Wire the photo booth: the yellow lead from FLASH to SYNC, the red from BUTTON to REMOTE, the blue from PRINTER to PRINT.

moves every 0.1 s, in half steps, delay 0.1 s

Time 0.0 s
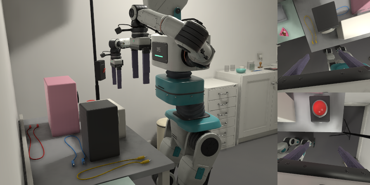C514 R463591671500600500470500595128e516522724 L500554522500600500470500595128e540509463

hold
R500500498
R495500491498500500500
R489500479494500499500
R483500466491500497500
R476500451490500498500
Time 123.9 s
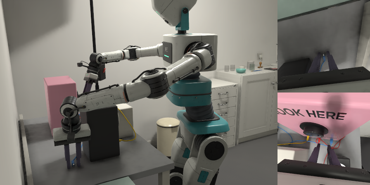C514 R418601620471592473461515591032e490541693 L432631489490596526406500465026e511548473

R543436410469492472500 L500500500
R542440406465494473500
R540442405465494473500
R538444405466494475500
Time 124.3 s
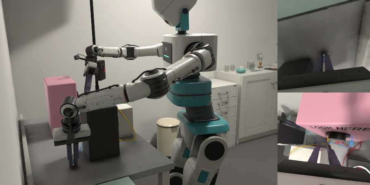C514 R428587600492586450463544582032e486539688 L432631489490596525406499465008e511548473

R536446407466494477500
R533452416466494479500
R524462435473496484500
R517474455482496489500
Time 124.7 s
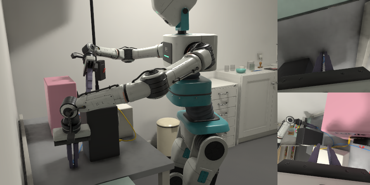C514 R435576581508571430469568566032e482542681 L432631489490596526406500465008e511548473

R510484474489498494500
R506494487
R501498496498500498500
hold
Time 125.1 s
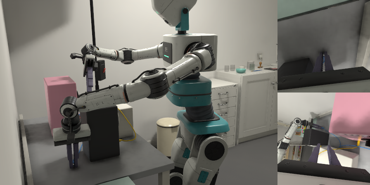C514 R437573576512566426471574561032e481544678 L432631489490596526406500465008e511548473

hold
L496482503
L491464505500504498500
L476450512501514496500
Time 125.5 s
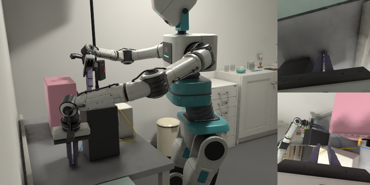C514 R437573576512565425471574560032e481544678 L431628489490596525406500465008e511548473

L462444518503524495500
L468454525504526497500
L480472525500524500500
L483482523498522502500
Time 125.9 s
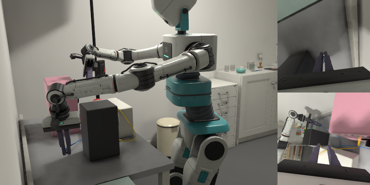C514 R437573576512565425472574560032e481544678 L425618494497596529402503482008e501544484

L483484523500520502500
L481484523500520502500
L484482529499522504500
L487478536497524507500
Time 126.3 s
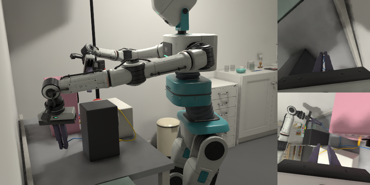C514 R437573576512565425471574560032e481544678 L421614499500596529400501498008e494541497

L490474540499526508500
L490474542500526510500
L490470552502530512500e507482483
L489460573503538518500
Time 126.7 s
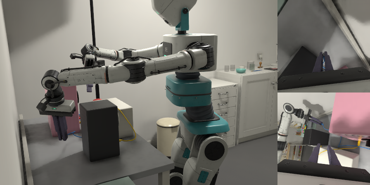C514 R437573576512565425471574560032e481544678 L419609508499596528402494518008e494539496

L491452586506546523500
L498450593510548525500
L507450594514546526500
L515452597518546527500
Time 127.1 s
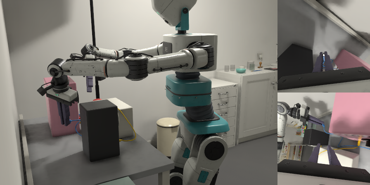C514 R437573576512565425471574560032e481544678 L418598528493594534417476549008e496536491

L525454597524546527500e516504471
L531456596528546524500
L537458591530542522500
L540462587531538519500
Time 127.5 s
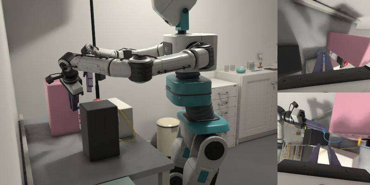C514 R437573576512565425471575560032e481544678 L424588549490584553445451567008e500537485

L538466573529532516500
L528476552522524509500
L517486534513516506500
L509492519509510503500
